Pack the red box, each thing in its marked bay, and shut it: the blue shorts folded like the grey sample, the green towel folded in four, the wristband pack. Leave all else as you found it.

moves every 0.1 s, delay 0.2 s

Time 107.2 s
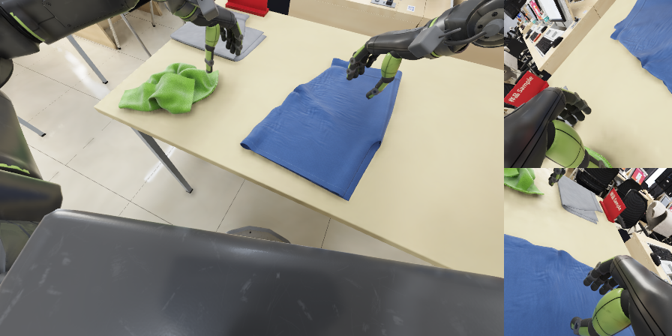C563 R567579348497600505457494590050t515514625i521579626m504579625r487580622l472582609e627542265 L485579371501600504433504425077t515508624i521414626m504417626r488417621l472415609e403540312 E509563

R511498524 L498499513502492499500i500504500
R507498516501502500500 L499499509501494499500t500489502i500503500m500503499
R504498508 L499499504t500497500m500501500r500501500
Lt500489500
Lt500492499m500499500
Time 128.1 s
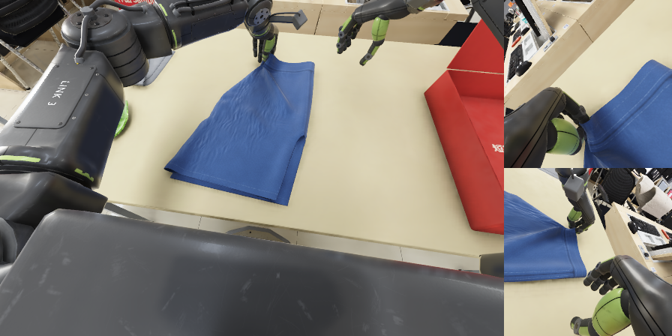C563 R566579371500600500433500574049t515515625i521579626m504579625r487579622l472580609e612549287 L515600396499600499467499406000t505444617i521458620m504436628r488450621l472447609e445548327 E509563

R475511515500495500500t500503500i500494500m500495500r500495500l500496500e478501518 L498500498501503499500
R475512514500495500500t500504500i500494500m500495500r500494500 L498499498500503500500
R477513514500495500500t500504500i500494500m500495500r500494500l500496500 L499499498500503500500
R478515514500495500500t500504500i500494500m500495500r500494500l500495500 L499500498500503500500
R479516514501495500500t500505500m500495500l500495500 L499500498500504500500
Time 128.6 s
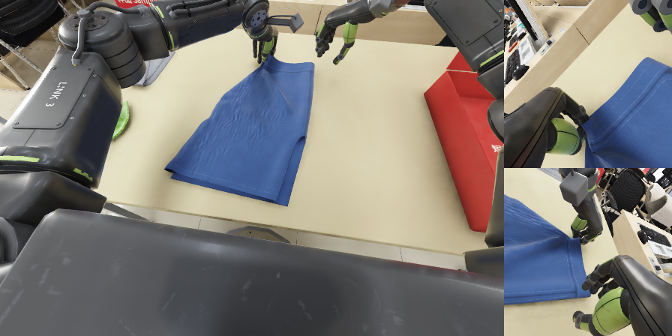C563 R554585379500600499427500569032t515523625i521569626m504572625r487570622l472573609e602551295 L514601396500600500463500407000t505444617i521458620m504436628r488450621l472447609e444549326 E509563

R480516513501496500500m500495500l500496500 L498500498500504499500
R481518512501496500500t500507499i500496499m500499500 L498501498501505499500
R482519512501496500500t501513496i500493498m500497499 L499501498501505500500
R486516509500497500500t499500500i500501500m500499500 L499501498500504500500
R492510506500498500500t499496501 L499501498499503500500
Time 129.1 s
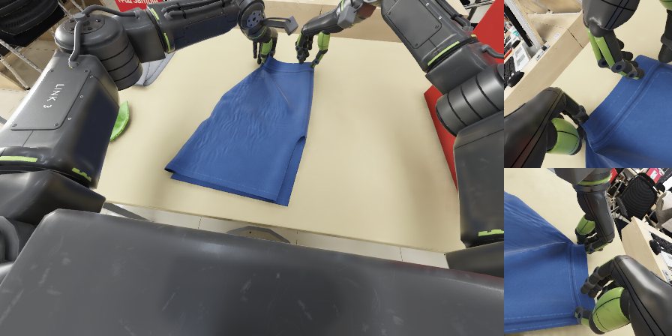C563 R544594386500600500422500563020t516529624i521564625m504565625r487565622l472568609e589555303 L514601395500600500456501410000t505444617i521458620m504436628r488450621l472447609e442550326 E509563

R496504502
hold
hold
hold
hold
hold
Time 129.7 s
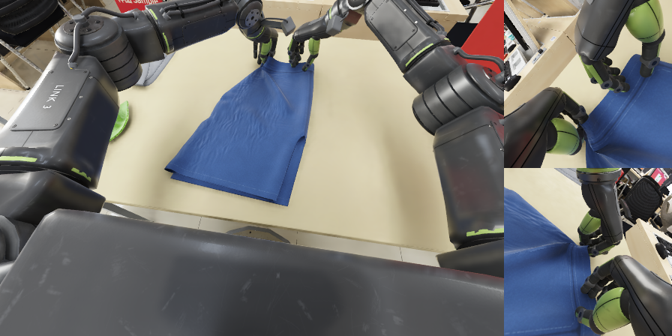C563 R540599389500600500420500560020t515530624i521565625m504564625r487565622l472567609e581556305 L514602395500600500452500412000t505444617i521458620m504436628r488450621l472447609e441550326 E509563

R501499499
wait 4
L500502499
L500503499
hold
L499503498
R500499499 L499504498
hold
hold
hold
